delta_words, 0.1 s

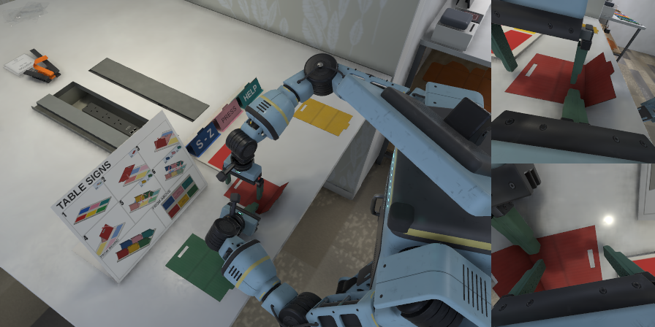R -3 1117 829, 3 100 -1, -84 3 54, 110. L 31 1126 761, 47 46 76, 85 1 -53, 0. Base. Camera 1141, 0 77 64, 100 0 0

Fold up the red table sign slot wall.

R left 1 down 14 away 1 tipaway 0 L right 1 down 19 near 3 tipnear 3 B500500500
